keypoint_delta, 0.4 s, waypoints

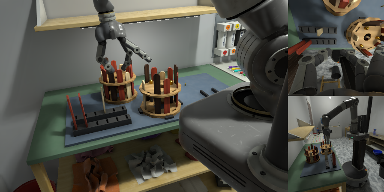R -121 266 780, 7 100 2, 95 -8 29, 26, tips 0 -26 176, 30 121 160, 0 24 178, -30 124 158. Base. Camera 521, -3 46 89, 100 6 0

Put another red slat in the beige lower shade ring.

R378510426503500501494501499t500500500i500505496m500500500r500503498 B500500500
